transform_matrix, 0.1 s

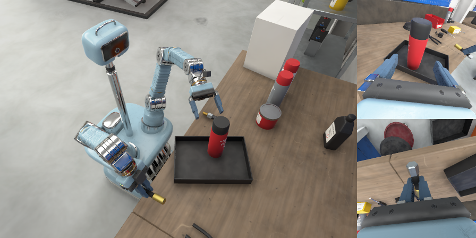R 456 -401 992, 45 0 -89, 1 100 1, 17. L 512 -24 1064, 68 -65 -34, -69 -72 -1, 94. Camera 713 -613 1781, -32 54 -78, 87 50 -1
right matrix: -0.892 0.007 0.453 0.456 0.009 1.000 0.002 -0.401 -0.453 0.006 -0.892 0.992; gripper: 0.017
left matrix: 0.241 -0.689 0.683 0.512 -0.241 -0.724 -0.646 -0.024 0.940 -0.009 -0.341 1.064; gripper: 0.094

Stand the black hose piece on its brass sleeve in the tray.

right matrix: -0.853 0.154 0.499 0.458 0.185 0.983 0.013 -0.397 -0.488 0.104 -0.867 0.996; gripper: 0.001
left matrix: 0.158 -0.698 0.699 0.509 -0.394 -0.693 -0.604 -0.018 0.906 -0.180 -0.384 1.064; gripper: 0.058
